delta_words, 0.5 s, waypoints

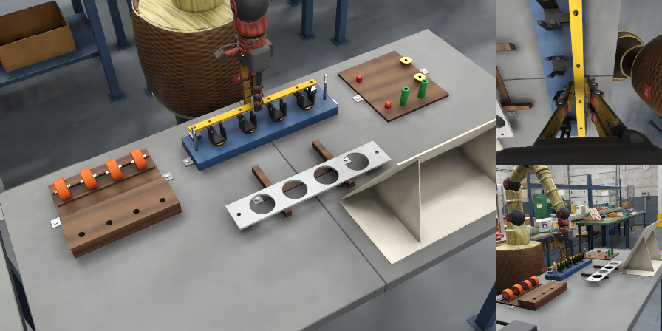R -31 920 1070, -1 100 0, -47 0 88, 19. Camera 992, -4 73 68, 100 5 0

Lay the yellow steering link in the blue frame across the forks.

R down 14 close 10
